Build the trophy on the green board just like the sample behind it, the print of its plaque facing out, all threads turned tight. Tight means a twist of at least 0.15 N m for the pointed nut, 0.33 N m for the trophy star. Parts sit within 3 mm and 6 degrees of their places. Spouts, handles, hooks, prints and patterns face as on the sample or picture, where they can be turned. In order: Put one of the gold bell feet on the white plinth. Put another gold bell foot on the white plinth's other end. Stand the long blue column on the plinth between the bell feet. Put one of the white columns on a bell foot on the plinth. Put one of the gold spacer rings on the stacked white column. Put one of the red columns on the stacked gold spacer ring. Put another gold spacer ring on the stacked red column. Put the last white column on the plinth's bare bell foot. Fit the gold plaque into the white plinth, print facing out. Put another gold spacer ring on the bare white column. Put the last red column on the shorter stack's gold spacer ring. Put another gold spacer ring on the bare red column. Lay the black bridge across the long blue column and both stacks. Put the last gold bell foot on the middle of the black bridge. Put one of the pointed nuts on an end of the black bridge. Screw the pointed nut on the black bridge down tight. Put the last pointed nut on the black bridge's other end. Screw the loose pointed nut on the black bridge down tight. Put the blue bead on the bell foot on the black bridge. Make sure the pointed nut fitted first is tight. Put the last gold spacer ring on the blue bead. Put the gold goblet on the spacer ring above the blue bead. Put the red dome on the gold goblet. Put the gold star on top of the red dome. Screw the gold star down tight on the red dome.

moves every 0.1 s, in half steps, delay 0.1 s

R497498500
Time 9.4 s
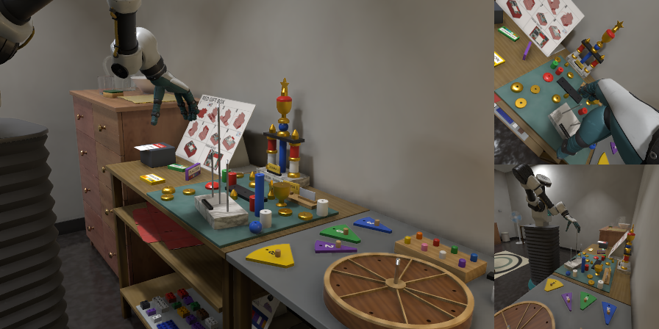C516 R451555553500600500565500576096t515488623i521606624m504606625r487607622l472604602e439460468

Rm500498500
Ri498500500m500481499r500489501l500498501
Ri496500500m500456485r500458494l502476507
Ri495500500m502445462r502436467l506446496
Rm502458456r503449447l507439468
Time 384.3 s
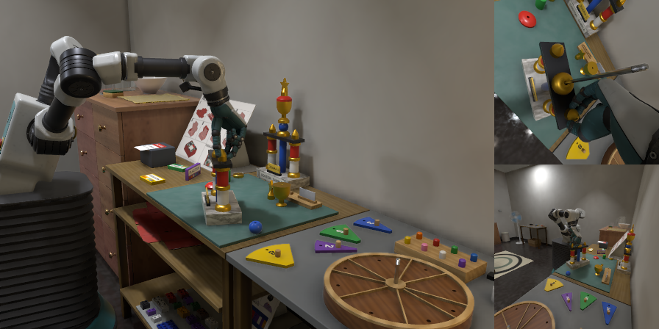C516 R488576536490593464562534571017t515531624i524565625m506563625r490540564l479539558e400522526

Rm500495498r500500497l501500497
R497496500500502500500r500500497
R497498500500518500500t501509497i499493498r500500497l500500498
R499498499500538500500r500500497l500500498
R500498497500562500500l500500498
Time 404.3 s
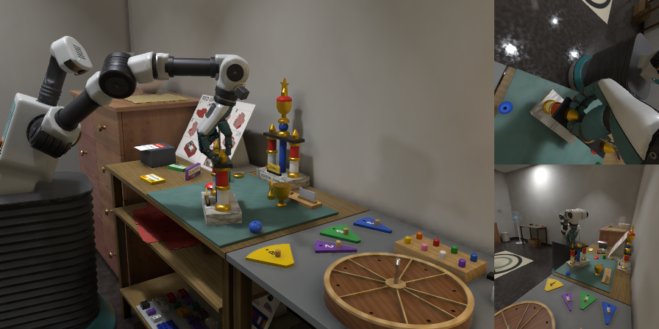C516 R487576536528593524409534475019t513530625i524566626m506563625r490542556l478541551e418525548

Rt502493500i500506500m500507500r500500503l500499501
R496496502t501495500i500503500m501506500r500499504l500498505
Rt501498500i500502500m501503500r500499507l500499504
R496496502500496500500i500502500
R497496500500474500500m500499500r500500504l501500502
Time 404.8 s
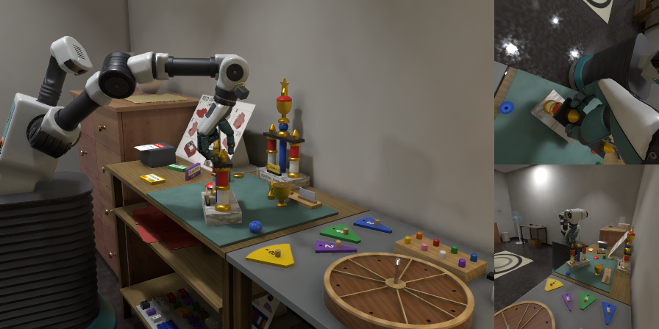C516 R487576536528593524409534475031t514524624i523569625m507571625r490540562l478540555e418525548

R499496499500446500500l500500502
R499498499500416500500r500500502l500500502
R501498499500396500500l500500502
R503498500500386500500i501501501
R506498500500382500500
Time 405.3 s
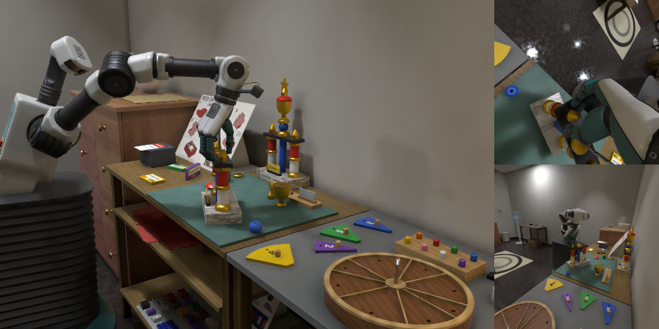C516 R487576536509593536439534428031t515524625i523570625m506570625r490540566l478540558e416523548

R504498501500382497500
R503498503501382499500l501499501
R503498506501382499500
R503498506500382500500
R502498507500384500500
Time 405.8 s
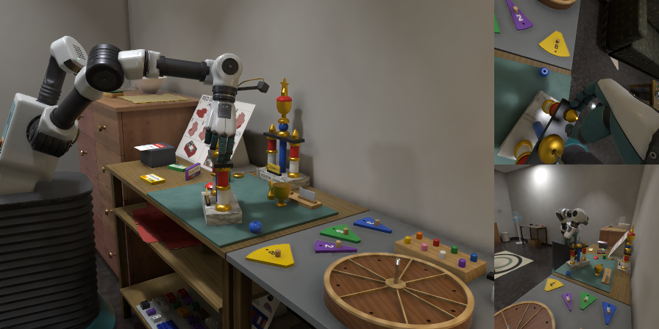C516 R488576536475593528528534410030t515524625i524570626m506570625r490540566l479539559e409519540

R500498508500384500500i500501500
R499498510501382499500
R497498509501390499500
R496498504500426500500
R496498502500468500500
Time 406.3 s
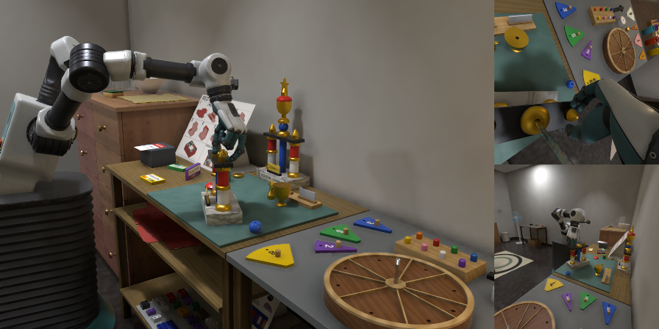C516 R488576536463593496589534470030t515524625i524569625m506570625r490540566l479539560e402520531

Ri501502500
hold
hold
R496496504500456500500i500502500
R495496506500412500500
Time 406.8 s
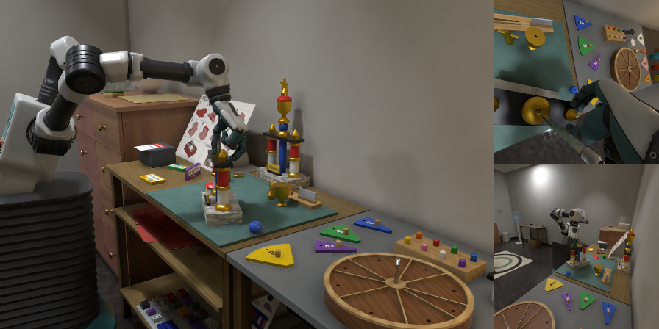C516 R488576536464593490593534484031t515524625i524570625m506570625r490540566l479539560e402520530

R493496507500390500500
R492498506500392500500
R492498506500398500500
R492498503501404499500
R493496502501432499500i500500501
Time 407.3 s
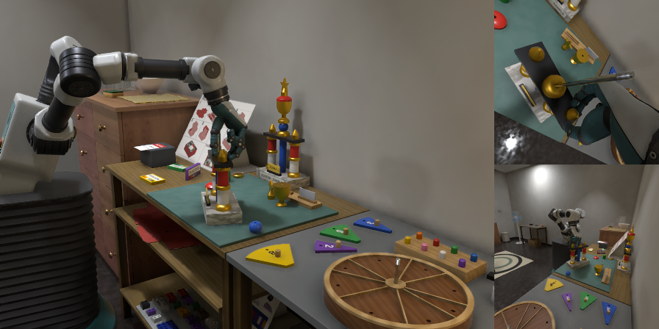C516 R488576537485593466571534562031t515524625i524570625m506570625r490540566l479539560e400522526

R494496500500468500500
hold
hold
hold
R497498500t500506500i500494500m500495500
hold
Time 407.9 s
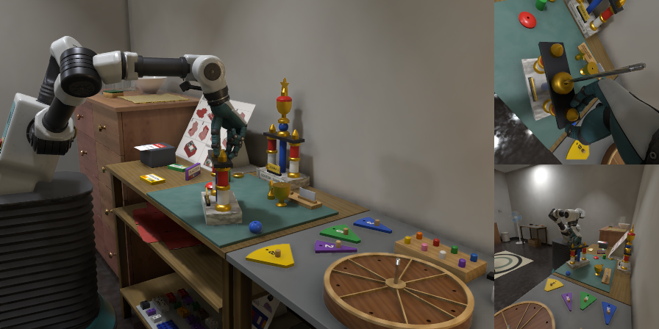C516 R488576537489593464561534571030t515524625i524570626m506570625r490540566l479539560e400522527

Ri500493500m500495500
Rt500505500i500500499m500495500
Rt500504500m500495500
Rt500499500m500495500
Rt500502500i500498500m500499500
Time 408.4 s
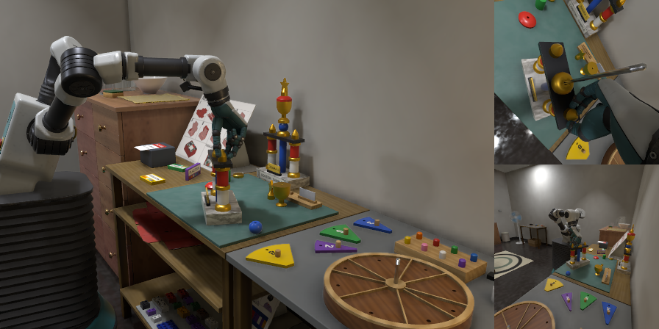C516 R488576537489593464561534571019t515531625i524567625m506562626r490540566l479539560e400522527

Rt501507498i499495499m500497498r500500499l500500499
Rt501512497i499494499m500496498r500500497l500500497
Rt501510497l501500497
Ri499494499m499495498r500500497
Rr500500497l501501497
R496496502499508499500
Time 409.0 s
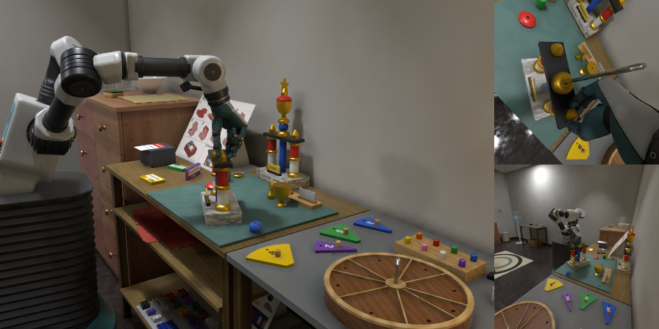C516 R488576537489593464561534571017t515532624i524566626m506562625r490540562l480539556e400522527

R497498500499526499500r500500497
R499498499500548500500r500500497l500500498
R500498497500570500500
R500498497500588500500
R500498497500598500500t501510497r499501498l500501499
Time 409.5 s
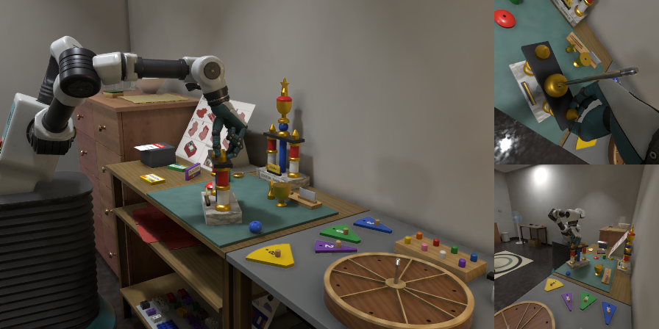C516 R488576536478593470583534545016t514532624i524566626m506561625r491540558l479540553e400522526

R501498496500604500500t501512496i499493498l500501499
R500498494500608500500l500501499
R500496494500610500500t502513496m501495498r500501499l500501499
R497496494500610500500
R497496494500610500500r500502499
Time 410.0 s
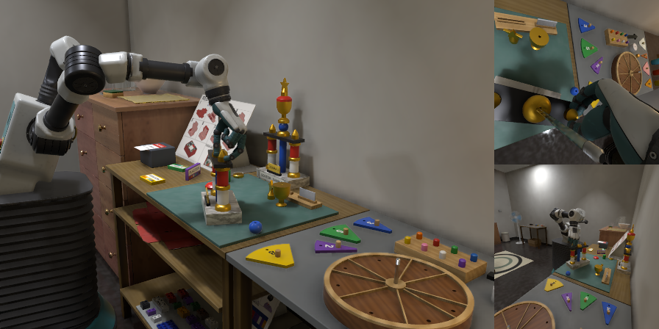C516 R488576536463593499587534465016t514531624i524564625m506561625r490541557l478541551e403520532

R496496496500610500500
R494496495500610500500
R494496497500610500500
R493496496500610500500
R493496499500610500500
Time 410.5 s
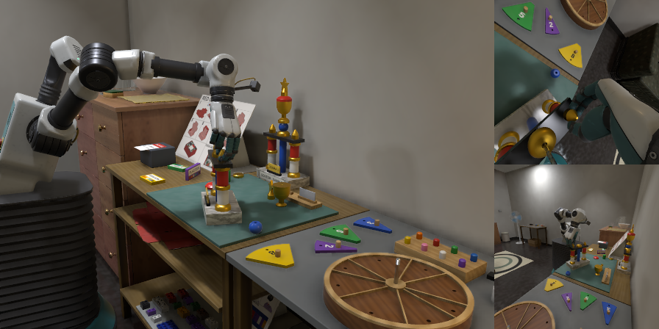C516 R488576536477593529524534409016t513531624i524564625m507561625r490543556l478542551e410520542

R493496499500594500500t505514497
R496496502500558500500
R497496500t506515496
hold
hold
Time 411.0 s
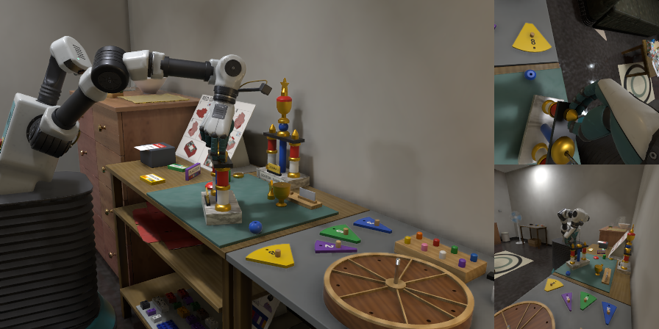C516 R487576536494593536474533409016t513531625i524564625m507561625r490543556l478542551e413521546

R497496500501540499500
R494496500501582499500
R493496502501606499500
R493496502501606499500
R494496503501602499500
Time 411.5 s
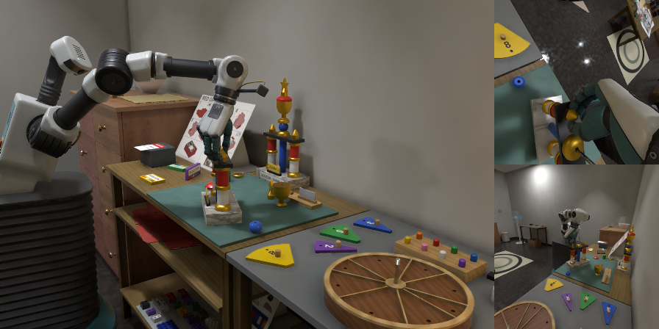C516 R487576536513593534433533434016t513531624i524564625m507562625r490543556l478542551e417524548

R496496502501590499500
R497496500501558499500
hold
Rt507514496i499493498m499494498
hold
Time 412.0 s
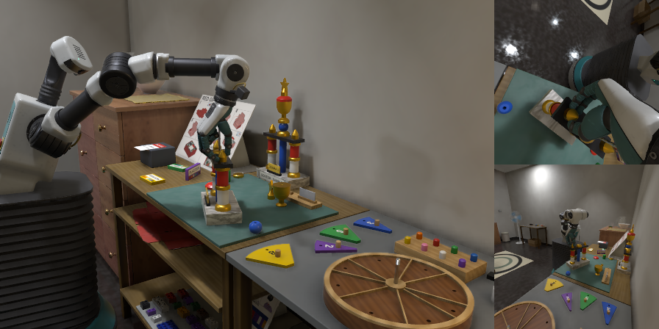C516 R487576537528593523409533475016t513532624i524565625m507562625r490543556l478542551e418525548

hold
Rt503507498i499497499m500497499
Rt499500500i499500500m501500500
Rt499498500i500502500m501503500
Rt500496500i500504500m501505500
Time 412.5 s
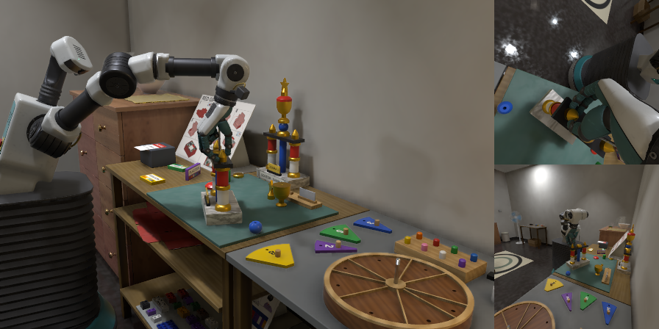C516 R487576536528593523409533475018t513531625i523566625m506563626r490543556l478542551e418525548

Rt501492500i501507500m500507500r500499502l500499501
Rt502493500i500503500m500506500r500497503l500499504
Rt501496500r500498506l500499503
Rt501499500m500501500r500499504l501499505
R496498502500486500500r500500503l500500503
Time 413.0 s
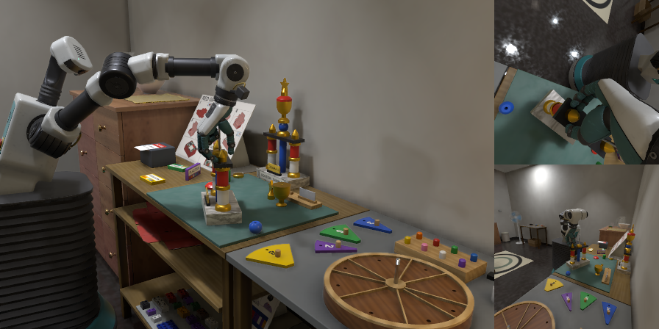C516 R487576536528593524409534475031t514523625i524569625m506571626r490540561l478540554e418525548

R497498500500460500500m500499500r500500502l500500503
R499498499500430500500r500500502l500500502
R500498497501406499500i500501501r500500502
R503498497501390499500r500500502
R504498498500384500500i501502501r500500502l501500501
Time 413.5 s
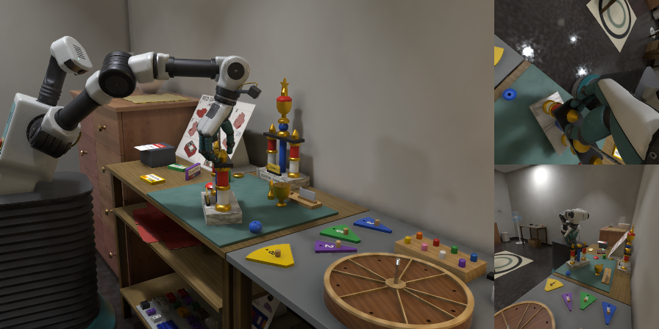C516 R487576536513593535433534435031t515523625i523569625m506570625r490540564l478540558e416523548

R504498501499382499500
R504498504499382499500i501503500r500500501l500499501
R504498504501382499500l500499501
R504498504500382500500
R503498506500382500500
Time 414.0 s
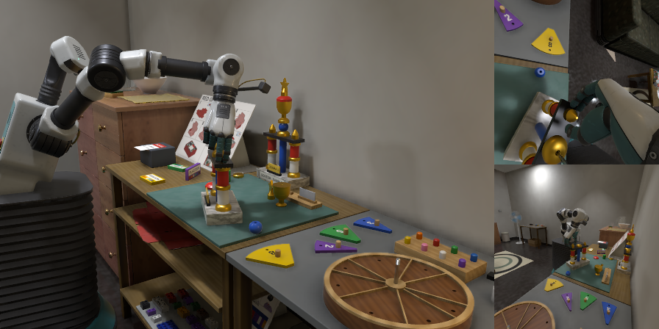C516 R488576536478593530518534408031t515523625i524569625m506570625r490540566l478539560e409519541

R500498508500382500500
R499498510501382499500
R497498509501382499500i500502501
R497498506501406499500
R496498504500448500500
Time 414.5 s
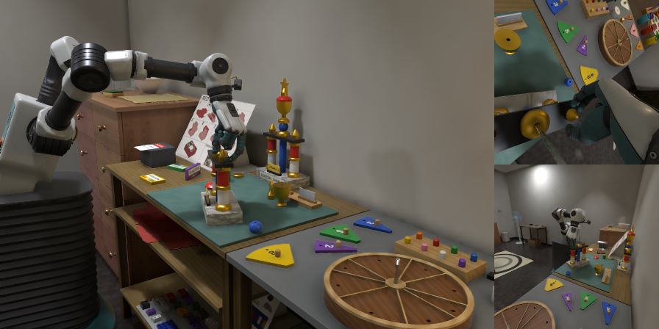C516 R488576536463593498587534464031t515523625i524570626m506570625r490540566l479539560e402520531

hold
Ri501502500
hold
R497500500501494501500
R494498503501458501500
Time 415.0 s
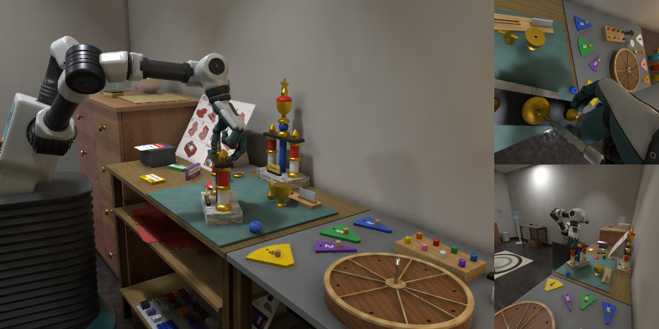C516 R488576536464593493591534477031t515523625i524570625m506570625r490540566l479539560e402520530

R495498506500416500500
R493498507500394500500
R492498506500390500500
R490498505500398500500
R490498505500406500500
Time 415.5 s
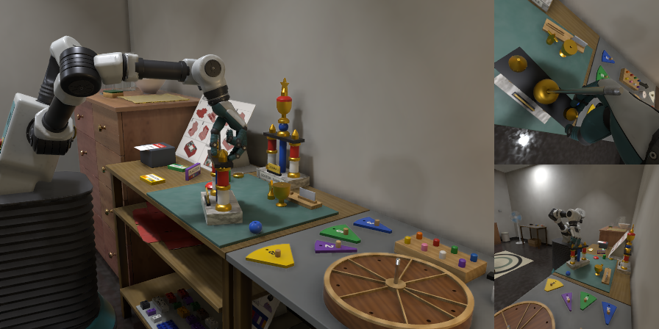C516 R488576537478593470583534543032t515523625i524570625m506570625r490540566l479539560e400522526

R492498503500434500500i500501500
R496498502500468500500
hold
hold
Rt500504500i500498500m500496500
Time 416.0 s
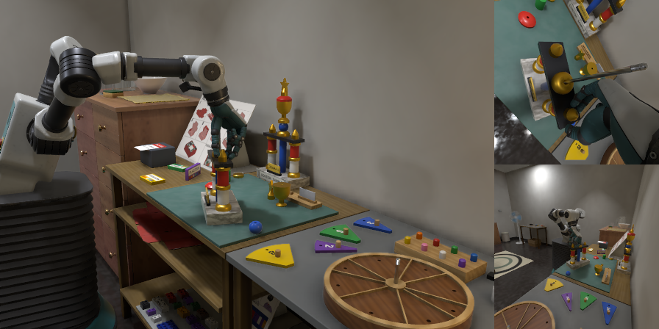C516 R488576537490593464561534571031t515523625i524570625m506570625r490540566l479539560e400522526

Rt500506500i500496500m500495500
R496498502i500496500m500495500
Rt500505500i500496500m500494500
Rt500505500i500501500m500495500
Rt500505500m500494500
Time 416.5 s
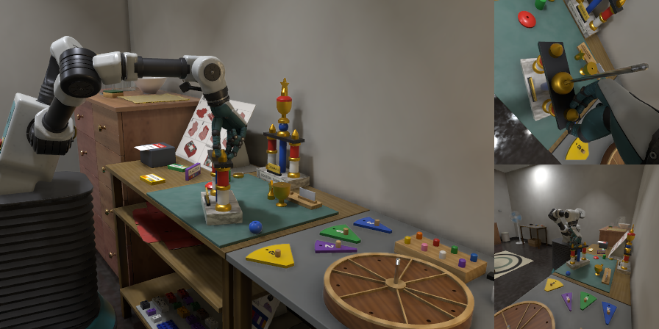C516 R488576537490593464562534571020t515530625i524566625m506563626r490540566l479539560e400522526

Rt500502499i500498500m500498499
Rt501506498i499495500m500496498r500500499l500500499
Rt501507497i499495499r500500497l501500497
Rt501506498i499497499
Rt501507498i500497499m500495498r500500497
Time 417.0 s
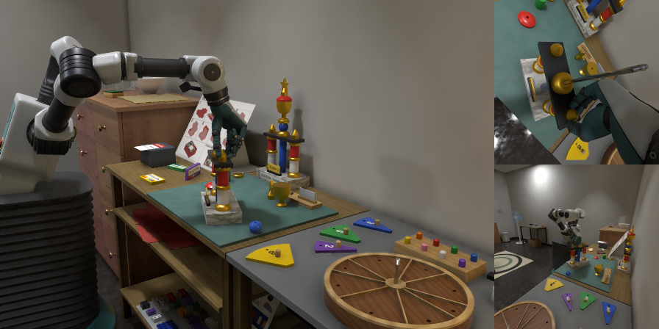C516 R488576537490593464562534571018t515531624i523566625m506562626r490540563l479539558e400522526

R497496500500516500500t501509498i500496499r500500497l501500497
R499498499500536500500
R499498499500562500500r500500497
R500498497500580500500m499494497r500500497l500500498
R500498497500594500500t501510497i499495499l500500498
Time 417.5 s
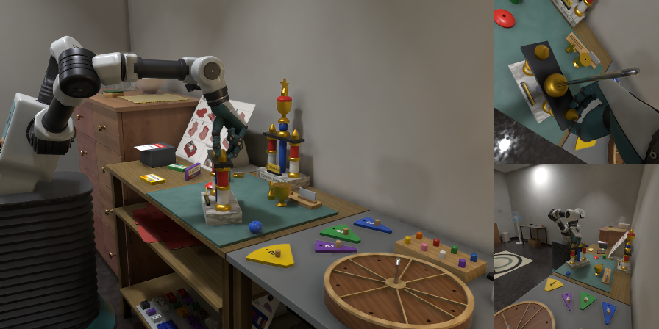C516 R488576537478593470583534545017t515531624i524566625m507562626r490540560l479539554e400522526

R500498494500602500500t501511497m499493497r500501498l500501498
R500498494500606500500t501512497
R498496493500608500500i499495499r499501499l500501499
R497496494500610500500r499501499l500501499
R497496494500610500500
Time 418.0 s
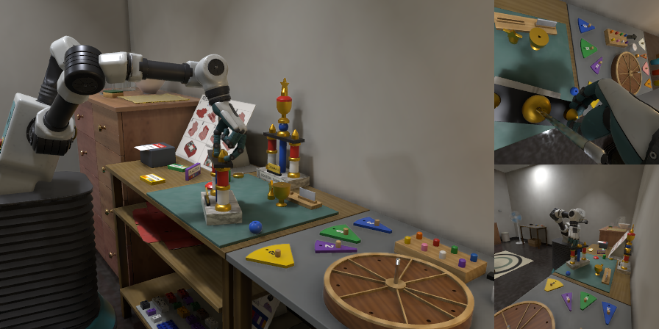C516 R488576536463593498587534464016t515531624i524565625m506561625r490541557l479540552e403520531

R497498494500610500500
R494498495500610500500t502513496m500495498r500501499l500501499
R494496495500610500500
R493496496500608500500
R493496496500610500500
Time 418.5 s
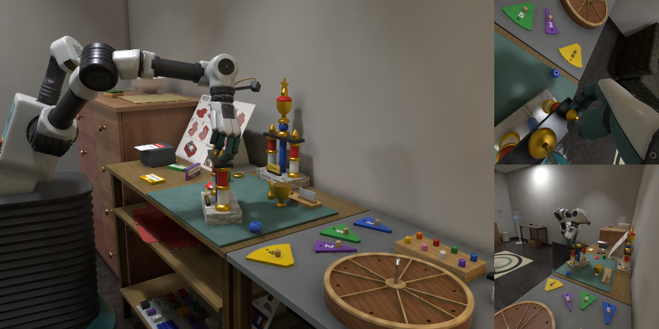C516 R488576536476593529524534409016t513531624i524564625m506561625r490542556l478542551e409519541

R491496497500608500500
R493496499500578500500
hold
hold
R499496499501500499500
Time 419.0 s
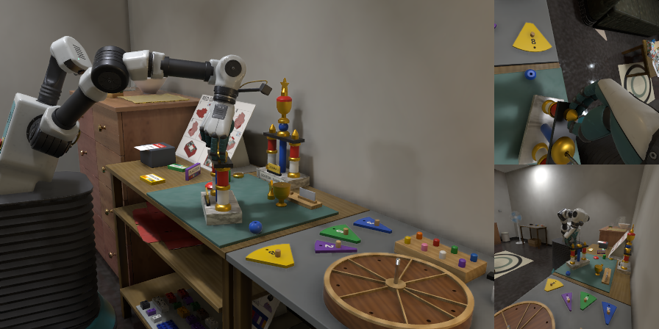C516 R487576536494593536475533409016t513531624i524564625m505561625r490542556l478542551e413521546

hold
R499496499501516499500
R496496499501552499500
R494496500501588499500
R493496502501604499500t505513496r500501499
R493496502501606499500
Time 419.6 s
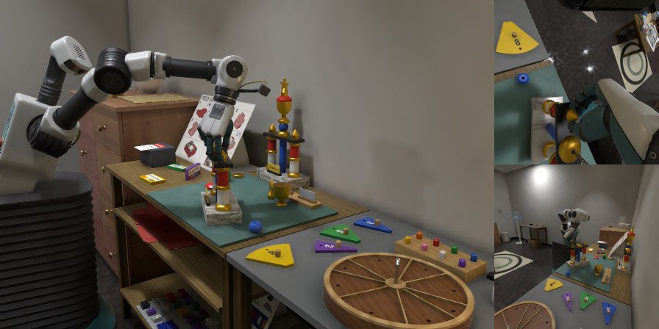C516 R487576536509593536441534426016t513531624i524564625m505561625r490542556l478542551e416523548

R493496502501598499500
R494496500501580499500
R497496500501548499500
hold
hold
